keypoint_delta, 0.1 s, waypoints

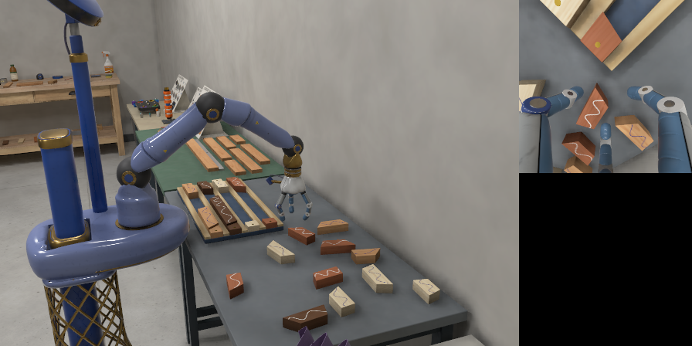R 95 730 1702, -1 100 0, 84 1 55, 72, tips 0 -44 146, 38 22 147, -38 23 147. Base. Camera 807, -1 32 95, 100 3 0

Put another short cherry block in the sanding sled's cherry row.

R539501463507501500497499499t500500500i500499500m500500500 B500500500
